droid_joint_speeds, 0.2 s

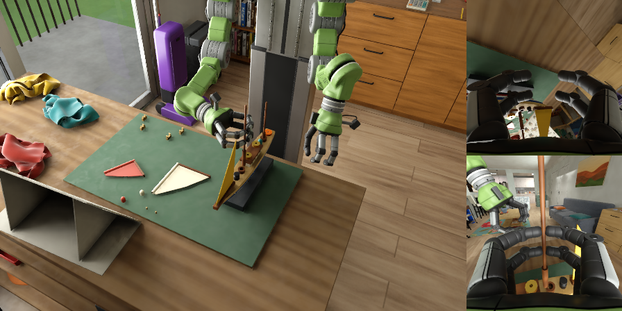R joints -12 -14 40 70 -114 74 166, 513 123 251, 26 96 0, 96 -26 0, 2, tips 18 -9 130, 18 8 130, -18 8 130, -18 -9 130. L joints 23 -30 58 98 56 -128 -122, 460 311 200, 43 0 -90, 78 50 37, 37, tips 19 27 131, 18 -26 131, -18 -26 131, -18 26 131. Torso joints 766. Base. Camera 1239 441 935, -65 -32 -69, -46 89 1

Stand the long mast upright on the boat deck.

[0.03, 0.13, -0.01, -0.12, -0.07, 0.05, 0.02, 1.00, 0.000, 0.000, 0.000, 0.000, 0.000, 0.000, 0.000, 0.000, 0.000, 0.000, 0.000, 0.000, 0.00, -0.01, 0.00, 0.01, 0.00, 0.00, 0.00, 0.71, 0.000, 0.000, 0.000, 0.000, 0.000, 0.000, 0.000, 0.000, 0.000, 0.000, 0.000, 0.000, 0.000, 0.000, 0.000, 0.00]
